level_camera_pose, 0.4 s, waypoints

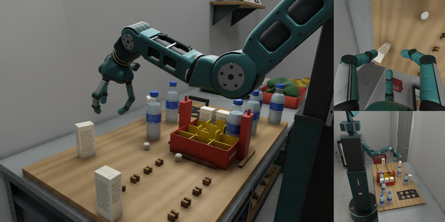R -169 243 737, -28 96 9, 49 22 -84, 63, tips 0 -40 153, 34 20 153, -34 20 153. Base. Camera 434, 1 32 95, 100 -3 0
R458561434472596509549522416063t500500500i500500500m500500500 B500500500

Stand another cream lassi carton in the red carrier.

R441566432468594505556523421063
